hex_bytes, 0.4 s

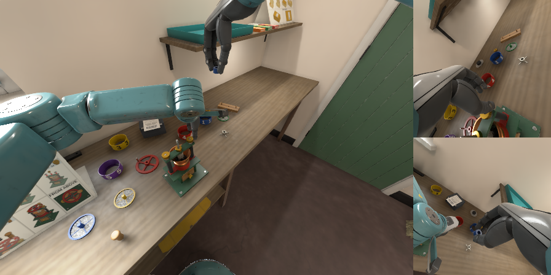R 27 117 370, 0 100 0, -50 0 87, 10, tips 15 35 125, 24 60 125, 6 59 125. L -51 346 375, 0 100 1, 25 1 -97, 35, tips 19 -22 124, 24 -72 125, 6 -72 126. Base. Head 0 45. Camera 522, 0 71 71, 100 0 0

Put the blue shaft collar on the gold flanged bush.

800800800800800800FFF8008008008008008008008008007778B58038008008009AB7D9818802800800800800800800800800800800800
